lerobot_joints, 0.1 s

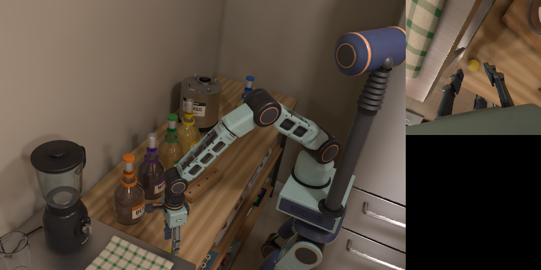R joints -55 49 -5 89 6 42 -4, 373 433 71, -1 0 -100, 78 -63 -1, 60. Torso joints 404. Base. Camera -101 1319 1219, 34 -75 -56, -88 -47 9
{"j1.pos": -54.8, "j2.pos": 49.1, "j3.pos": -5.0, "j4.pos": 89.1, "j5.pos": 6.4, "j6.pos": 42.2, "j7.pos": -4.4, "grip.pos": 44, "t1.pos": 403.8, "forward.pos": 0.0, "left.pos": 0.0, "turn_left.pos": 0.0}

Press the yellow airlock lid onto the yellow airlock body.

{"j1.pos": -54.7, "j2.pos": 51.7, "j3.pos": -4.6, "j4.pos": 88.7, "j5.pos": 6.5, "j6.pos": 40.1, "j7.pos": -4.3, "grip.pos": 44, "t1.pos": 403.8, "forward.pos": 0.0, "left.pos": 0.0, "turn_left.pos": 0.0}
